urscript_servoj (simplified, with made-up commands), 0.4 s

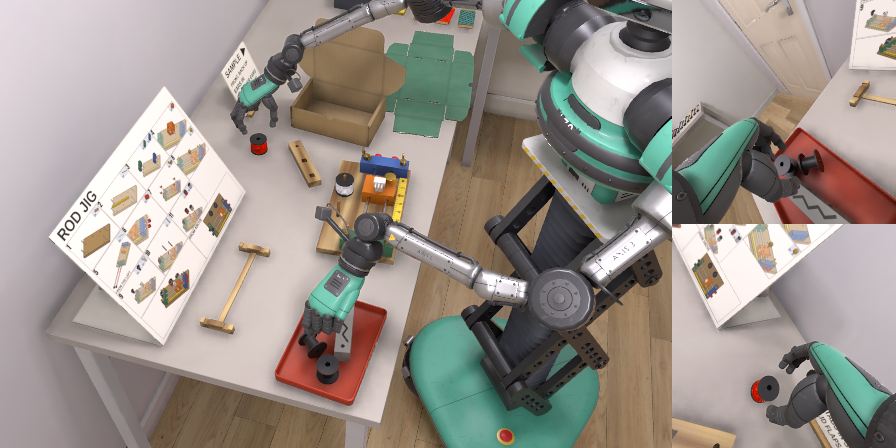R joints 54 68 -79 52 107 -27 -21, 500 -592 80, -2 0 -100, 99 -12 -2, 56, tips 15 11 125, 24 83 125, 7 82 125, -10 40 66, -22 39 60. L joints 52 11 -71 74 11 -84 89, 555 27 106, 5 -1 -100, -88 -48 -4, 28, tips 15 -17 125, 15 -77 125, 7 -44 74, -10 -41 66, -22 -39 60. Torso joints 380. Base. Camera 787 679 1157, -24 -62 -75, -93 36 1
right: servoj([0.9347, 1.1794, -1.3815, 0.9132, 1.8754, -0.4800, -0.3629])
right: rq_move(105)
right: set_thumb([0.015, 0.011, 0.125])
right: set_index([0.024, 0.083, 0.125])
right: set_middle([0.007, 0.082, 0.125])
right: set_ring([-0.010, 0.040, 0.066])
right: set_little([-0.022, 0.039, 0.060])
left: servoj([0.9029, 0.1998, -1.2329, 1.2960, 0.1964, -1.4645, 1.5547])
left: rq_move(179)
left: set_thumb([0.015, -0.017, 0.125])
left: set_index([0.015, -0.077, 0.125])
left: set_middle([0.007, -0.044, 0.074])
left: set_ring([-0.010, -0.041, 0.066])
left: set_little([-0.022, -0.039, 0.060])
set_torso([0.380])
set_base([0.000, 0.000, 0.0000])

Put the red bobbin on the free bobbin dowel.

right: servoj([0.9368, 1.1834, -1.3851, 0.9213, 1.8681, -0.4774, -0.3532])
right: set_little([-0.021, 0.039, 0.060])
left: servoj([0.9021, 0.2027, -1.2321, 1.2992, 0.1971, -1.4637, 1.5546])
left: set_thumb([0.015, -0.016, 0.124])
left: set_little([-0.022, -0.039, 0.059])
set_base([0.000, 0.000, -0.0003])
